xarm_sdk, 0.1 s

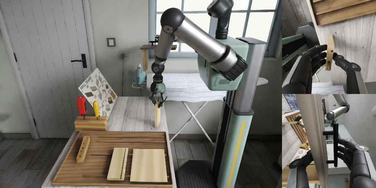R 377 -342 457, 28 96 -1, 2 1 100, 47, tips 0 -35 145, 23 30 146, 0 30 146, -23 30 146. L 396 46 164, -2 1 -100, 96 -29 -3, 10, tips 0 15 144, 23 -12 147, 0 -12 146, -23 -13 146. Base. Camera 453 1106 725, 4 -91 -42, -100 -4 -2
right.set_servo_cartesian([377.3, -342.3, 457.2, 90.9, -1.2, 163.9])
right.set_gripper_position(318)
right.move_thumb(0.0, -35.1, 144.7)
right.move_index(23.0, 30.1, 146.3)
right.move_middle(0.0, 29.8, 146.1)
right.move_ring(-23.0, 29.6, 146.4)
left.set_servo_cartesian([396.0, 46.3, 163.8, -178.6, -0.2, 73.3])
left.set_gripper_position(67)
left.move_thumb(0.0, 15.4, 144.3)
left.move_index(23.0, -11.8, 146.6)
left.move_middle(0.0, -12.3, 146.2)
left.move_ring(-23.0, -12.6, 146.3)
base.move(0.0, 0.0, 0.0)

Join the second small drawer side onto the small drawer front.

right.set_servo_cartesian([376.8, -342.4, 458.1, 90.8, -0.9, 163.9])
right.set_gripper_position(219)
right.move_thumb(0.0, 2.9, 130.6)
right.move_index(23.0, 11.4, 141.6)
right.move_middle(0.0, 10.4, 140.3)
right.move_ring(-23.0, 10.6, 140.5)
left.set_servo_cartesian([395.8, 46.0, 159.6, -178.2, 0.0, 73.2])
left.set_gripper_position(0)
left.move_thumb(0.0, 0.5, 138.3)
left.move_index(23.0, -3.4, 143.0)
left.move_middle(0.0, -4.3, 143.2)
left.move_ring(-23.0, -3.6, 142.3)
base.move(0.0, 0.1, 0.0)
